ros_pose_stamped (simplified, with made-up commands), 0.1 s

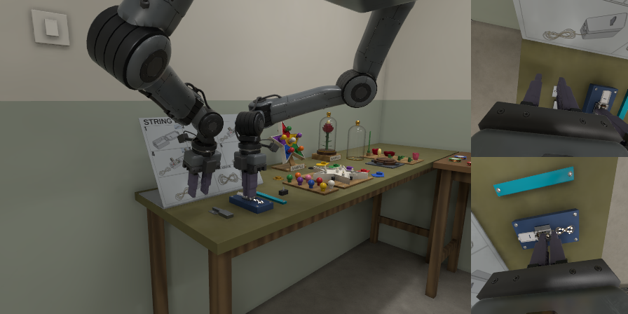R 336 4 45, 0 0 -100, -100 -1 0, 10. L 400 146 64, 26 0 -97, 0 -100 0, 32. Base. Camera -300 580 321, 76 -62 -19, -63 -77 0
right_pose: {position: {x: 0.3360, y: 0.0043, z: 0.0452}, orientation: {x: 0.710, y: -0.704, z: 0.000, w: 0.001}}
right_gripper: {position: 0.0098}
left_pose: {position: {x: 0.4003, y: 0.1460, z: 0.0643}, orientation: {x: 0.991, y: 0.001, z: 0.132, w: 0.002}}
left_gripper: {position: 0.0316}
base: {forward: 0.0000, left: 0.0000, turn_left: 0.000}

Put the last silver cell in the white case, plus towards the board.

right_pose: {position: {x: 0.3360, y: 0.0042, z: 0.0472}, orientation: {x: 0.710, y: -0.705, z: 0.000, w: 0.000}}
right_gripper: {position: 0.0099}
base: {forward: 0.0000, left: 0.0001, turn_left: 0.000}
